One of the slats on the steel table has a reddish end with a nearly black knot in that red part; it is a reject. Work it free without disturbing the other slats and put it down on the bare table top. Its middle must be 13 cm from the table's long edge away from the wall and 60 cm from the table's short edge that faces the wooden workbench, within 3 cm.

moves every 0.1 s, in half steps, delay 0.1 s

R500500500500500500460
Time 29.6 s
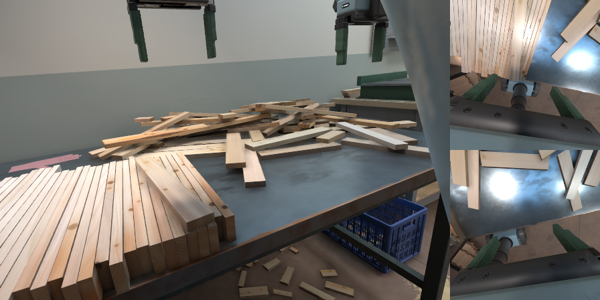C517 R578497401499600500590500543110e637455356 L480489363500600500590500544110e441453302

R493504494502500500460
R481510483504500501460
R466520470505500503460
R450530458507502504460
R440536447509502504462
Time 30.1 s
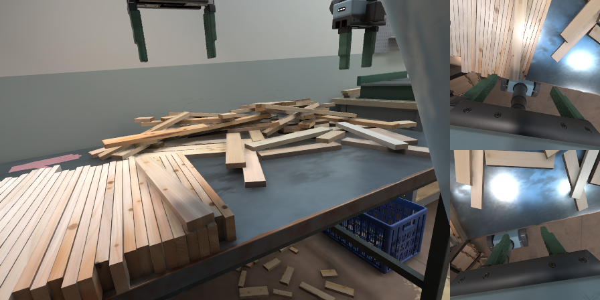C517 R572500396498600504590500543056e637456356 L480489363500600500590500544110e441453302

R433540441511502507500
R432540441511502507500e479498512
R432540441511502505500
R432538441511500505500
R432540439511500507500
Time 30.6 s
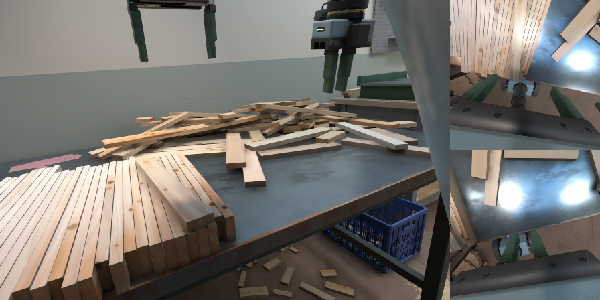C517 R553511380494599515591499541025e632456359 L480489363500600500590500544110e441453302

R434540440511502507500
R434540440511502507500
R432540441511502507500e423498523
R432540441511502505500
R432540441511502505500
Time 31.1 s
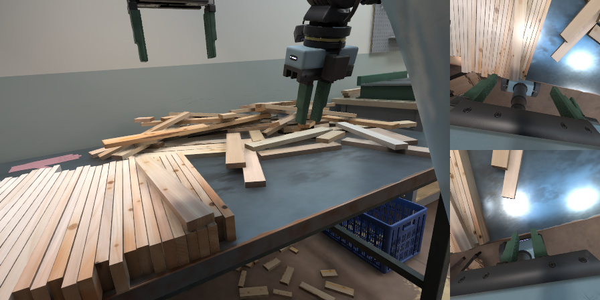C517 R534522364489596526592500539025e615457366 L480489363500600500590500544110e441453302

R433538441511502507500
R433538441511500507500
R432542439511500507500
R434544440509502504500
R435544442507502504500
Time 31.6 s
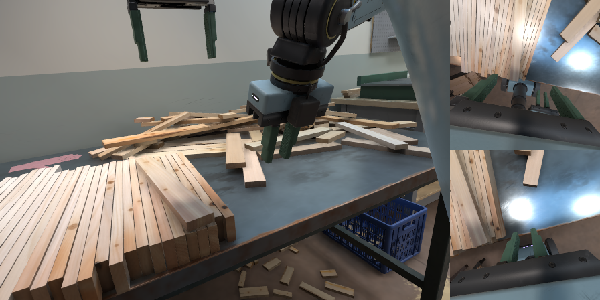C517 R515534347485592536592500538025e586462369 L480489363500600500590500544110e441453302

R437544444505500503500
R443546446
R455540457
R468528470
R481516483
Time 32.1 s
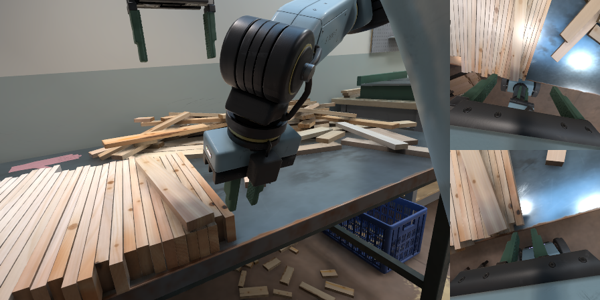C517 R500545333485591539593500537025e560472362 L479489363500600500590500544110e441453302

R494506492
hold
hold
R500502502
R498510508502500500500
R497520514
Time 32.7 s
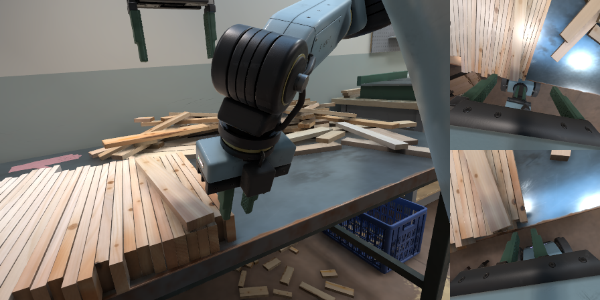C517 R498547332484591539593500538025e557474361 L480489363500600500590500544110e441453302

R494528517
R494532519
R494530515
R495526511
R496522509
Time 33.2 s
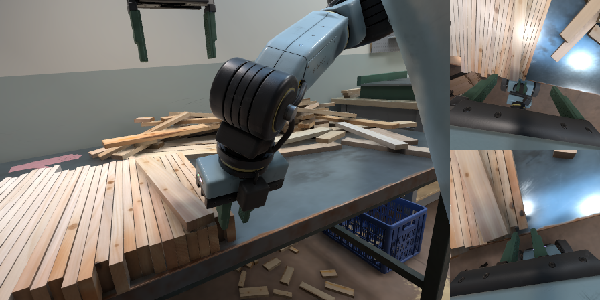C517 R497554336484591539593500537025e558478361 L480489363500600500590500544110e441453302

R498520508
R499512506
hold
hold
R500500500500500500475
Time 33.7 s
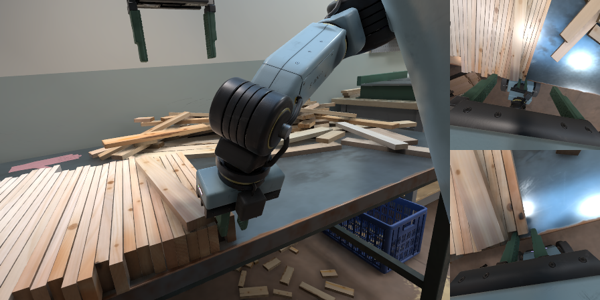C517 R496558338484591540593500538025e558480361 L480489363500600500590500544110e441453302

hold
hold
hold
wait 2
R509500504500498500500
R519500508500496500500
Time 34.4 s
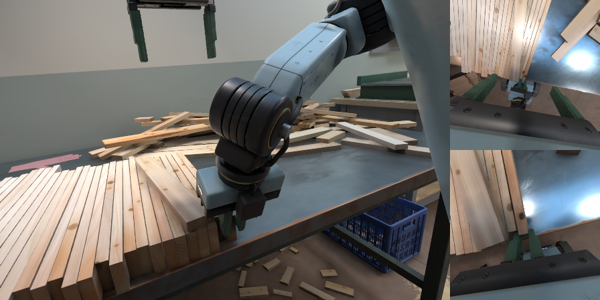C517 R496558338484590539593500538016e558480361 L480489363500600500590500544110e441453302

R528500513500494500500
R533500516498492500500
R537500519498492500500
R537500517500492500500
R537500519500492500500
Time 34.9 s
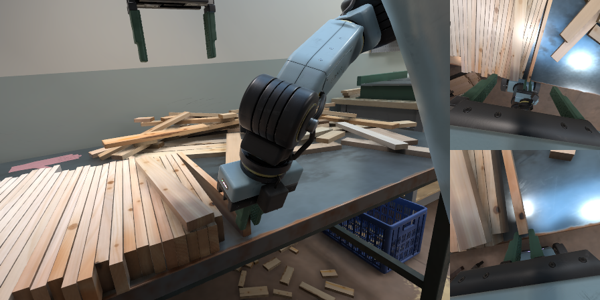C517 R504558342481591538590500544016e567478365 L480489363500600500590500544110e441453302

R535500518500492500500
R529500515500494498500
R522500511500496498500
hold
R503500503500500500500
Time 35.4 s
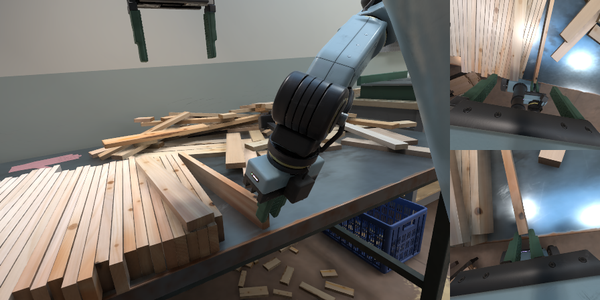C517 R513558346479591536586500551016e577475368 L480489363500600500590500544110e441453302

hold
hold
R500500500500500500519
hold
hold
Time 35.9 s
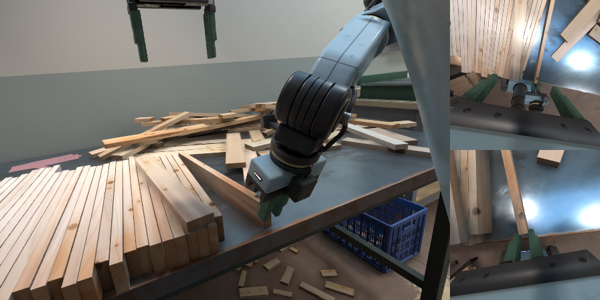C517 R513558346478591536586500551016e577475368 L480489363500600500590500544110e441453302

hold
R498500501
R490500516e494488499
R480502534e496488499
R464502557
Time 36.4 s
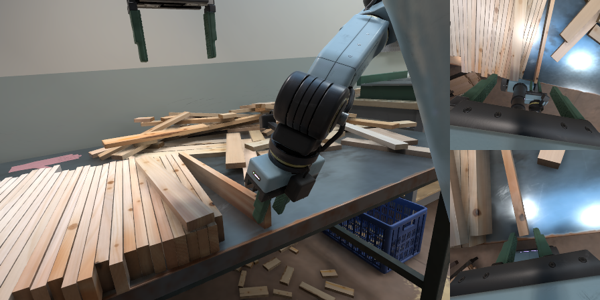C517 R512558348478591536586500551035e577474368 L480489363500600500590500544110e441453302

R453504577
R447504586
R446504590
R444504592
R444504592
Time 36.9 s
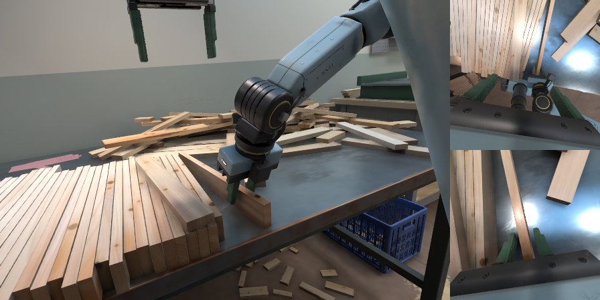C517 R500559369479591536586500551035e574474367 L480489363500600500590500544110e441453302

R447504588
R450502581
R461502563
R474502541
R487500522
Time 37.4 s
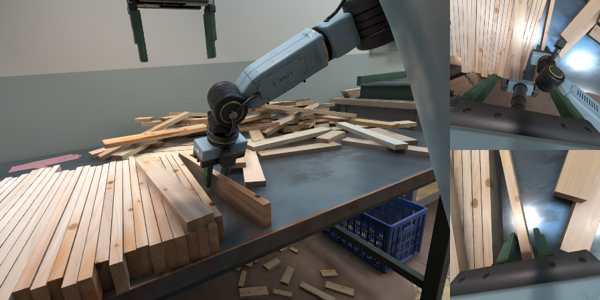C517 R486560391479591536586500551035e565478364 L480489363500600500590500544110e441453302

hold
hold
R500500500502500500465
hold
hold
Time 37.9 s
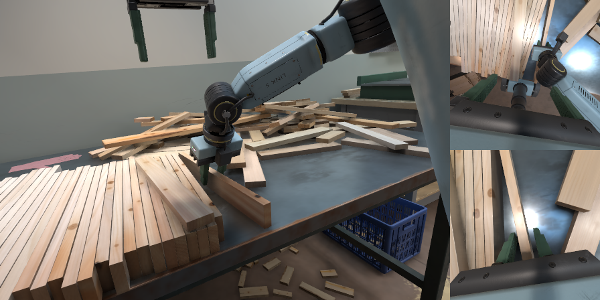C517 R485560394478591537586500551030e564479364 L480489363500600500590500544110e441453302

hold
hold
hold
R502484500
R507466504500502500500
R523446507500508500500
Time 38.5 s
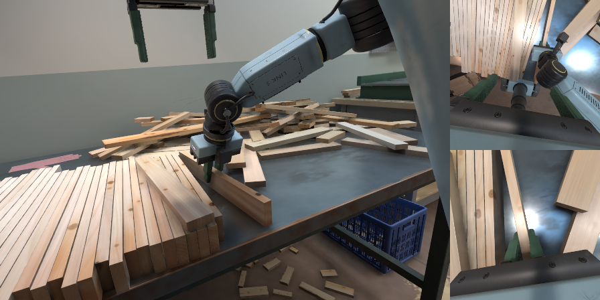C517 R485558394478590537586500551016e564479364 L479489363500600500590500544110e441453302

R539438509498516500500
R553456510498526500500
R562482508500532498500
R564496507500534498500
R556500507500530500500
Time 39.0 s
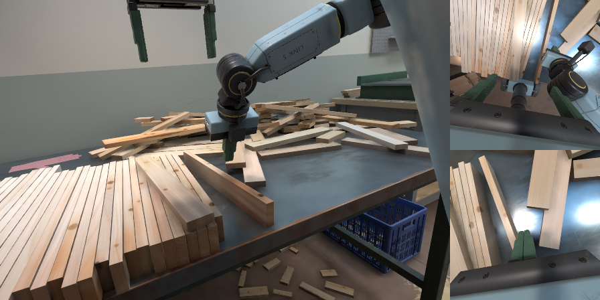C517 R498547396487591540595500531000e573470367 L480489363500600500590500544110e441453302

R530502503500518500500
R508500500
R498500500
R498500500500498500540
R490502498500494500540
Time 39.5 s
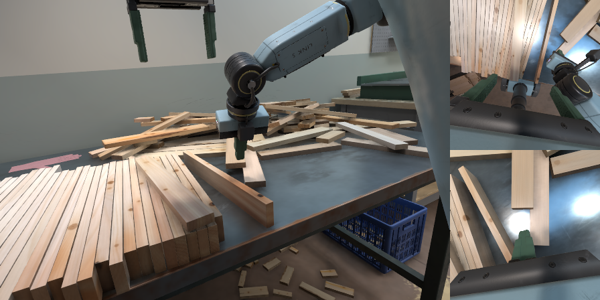C517 R504547397491591541598500520000e577469368 L479489363500600500590500544110e441453302

R478500497500488500539
R462500495500482500500
R454500495500476500500
R450500493500472500500
R452502493500474500500
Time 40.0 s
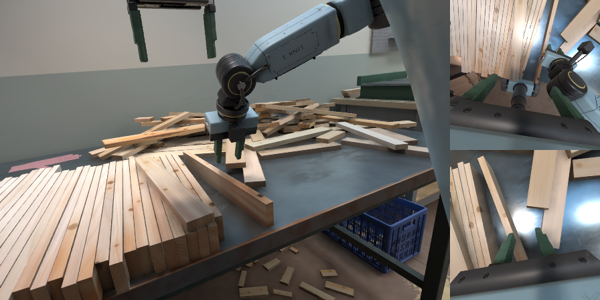C517 R495547396485591539593500536042e573470367 L480489363500600500590500544110e441453302

R459516492500478500500
R470530495500484500500
R484540498500492500500
R496544499
R500542500
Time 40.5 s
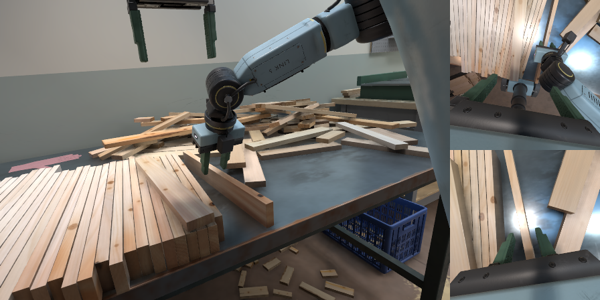C517 R487554395479591537587500550042e567475365 L480489363500600500590500544110e441453302

R500536500
R500520500
hold
hold
R500500500500500500460
R500500500500500500460
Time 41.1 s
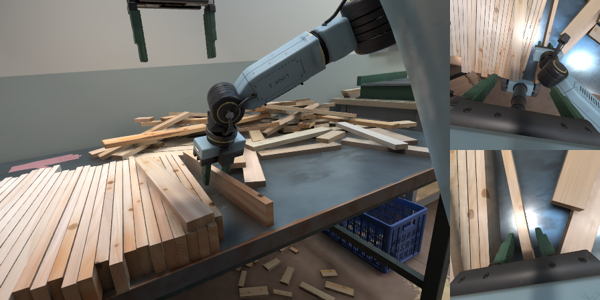C517 R487560395479591537587500549042e565480364 L480489363500600500590500544110e441453302

R500500500500500500463
hold
hold
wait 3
R503484503
R507464504
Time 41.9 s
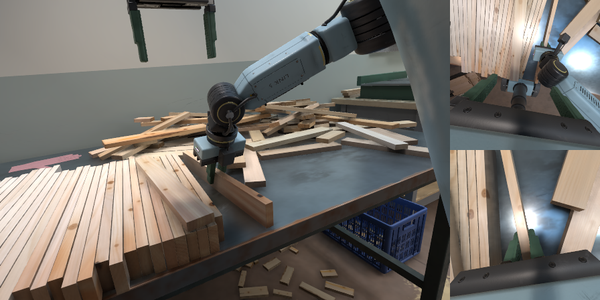C517 R487560395479591537587500549016e565480364 L480489363500600500590500544110e441453302

R521446507500506500500
R539440509500516500500
R551454510500526500500
R560478508500532500500
R562494506500534500500
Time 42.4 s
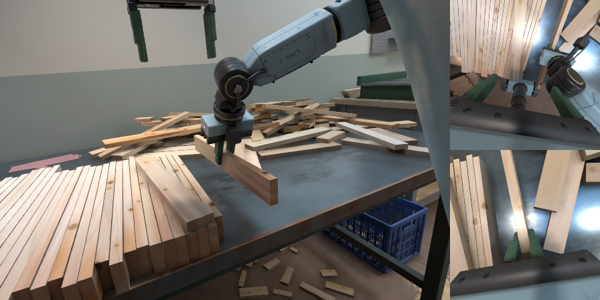C517 R495548396484591539592500539016e573471367 L480489363500600500590500544110e441453302

R562498506500534500500
R564498507500534500500
R564500507500534500500
R563500504500534498500
R561500504500534498500e528490502
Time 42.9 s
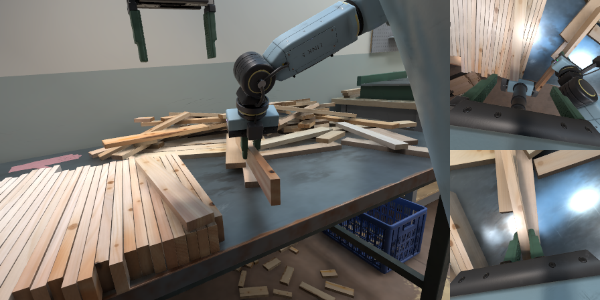C517 R512547398497591542600501507016e583469369 L480489363500600500590500544110e441453302

R561498504500534500500e528488502
R563498504500536500500
R561498504500534500500
R563502502500534500500
R561500504500534500500
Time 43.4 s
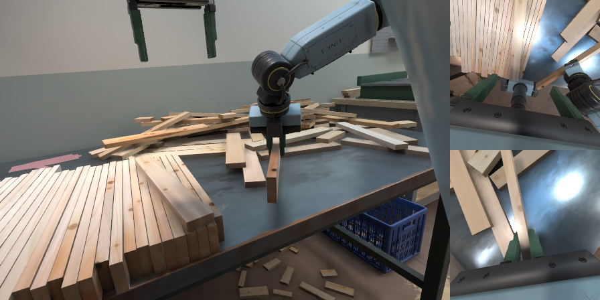C517 R528547399510591541597500477016e591467370 L480489363500600500590500544110e441453302

R561500504499534498500
R561498502500534498500
R561498502500534500500
R563500502500536500500
R561504504500534500500
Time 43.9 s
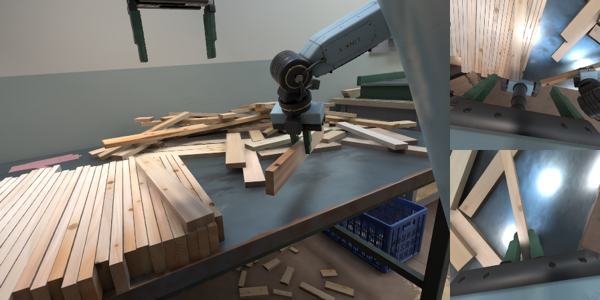C517 R547547400524591535582500443016e601467369 L479489363500600500590500544110e441453302

R555522502500530500500
R547540501500526498500
R527546500500514498500
R508544500500504500500
R498534500
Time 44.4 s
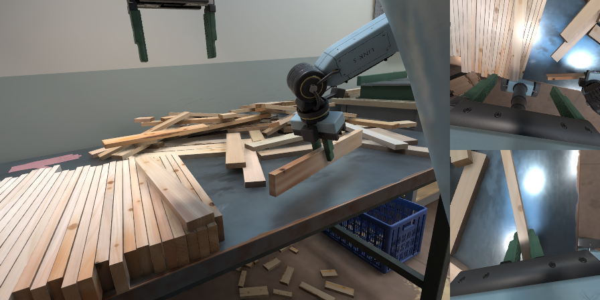C517 R560555400532591528565500424016e607471369 L480489363500600500590500544110e441453302

R498522500
R498510500
hold
hold
hold
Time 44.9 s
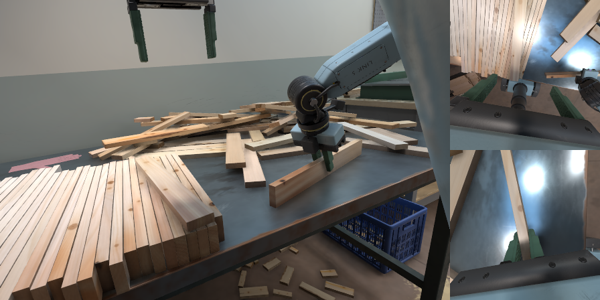C517 R560560400532591527565500424016e606475369 L480489363500600500590500544110e441453302

R502500500500500500530
hold
hold
hold
hold
hold
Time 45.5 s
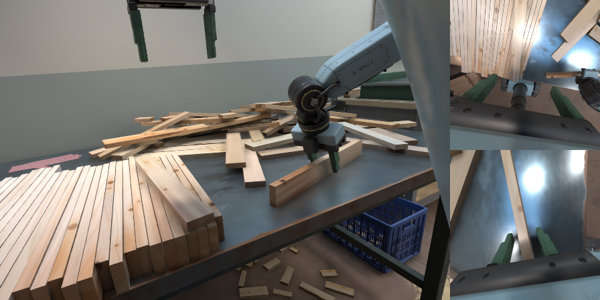C517 R560560400532591527565500424046e606475369 L480489363500600500590500544110e441453302

R498492500
R495476497
R492454492e500470500 Le500498500
R488430489
R486416489
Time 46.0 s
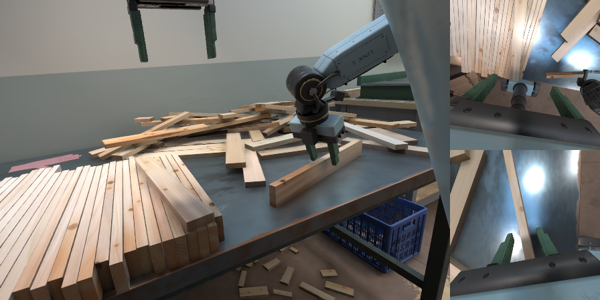C517 R558553399532591527565500424046e606471369 L480489363500600500590500544110e441453302

R484414488
R486426489
R490446491
R495470497
R498488500
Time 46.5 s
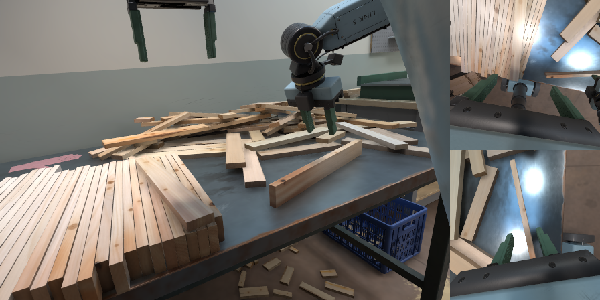C517 R555535396532591528565500424046e607461368 L480489363500600500590500544110e441453302

hold
hold
hold
hold
hold
